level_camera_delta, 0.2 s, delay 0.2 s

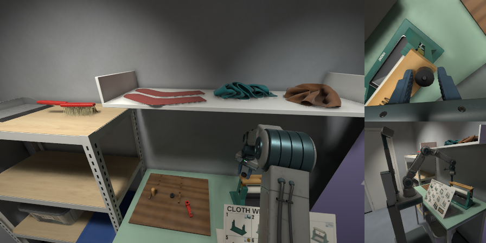R 340 574 544, 1 100 -1, -69 1 72, 37. Base. Camera 808, 0 42 91, 100 0 0

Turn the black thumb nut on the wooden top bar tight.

R500500500500388501500 B500500500
